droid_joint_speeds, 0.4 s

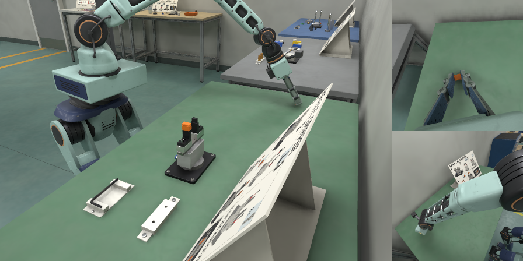R joints -47 57 -9 75 0 16 14, 612 477 29, 47 27 -84, 50 -86 0, 20. Torso joints 386. Base. Camera 919 -599 455, -53 70 -48, 80 60 0

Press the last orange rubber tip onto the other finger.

[0.11, -0.39, 0.01, 0.49, 0.03, -0.05, -0.01, 1.00, 0.000, 0.000, 0.000, 0.000]
